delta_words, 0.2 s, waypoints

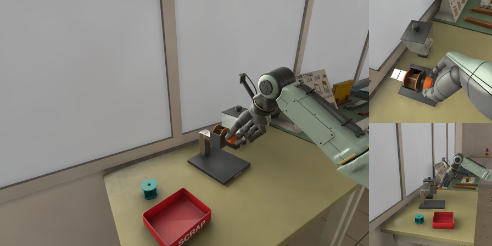R 161 346 623, -64 76 15, 68 45 58, 17, tips 19 30 148, 20 80 150, 8 53 80, -14 49 71. Base. Camera 1260, -2 41 91, 100 5 0

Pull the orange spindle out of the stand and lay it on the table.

R right 5 near 5 tipaway 0 close 14t502527492i505472490m500500497r500501497
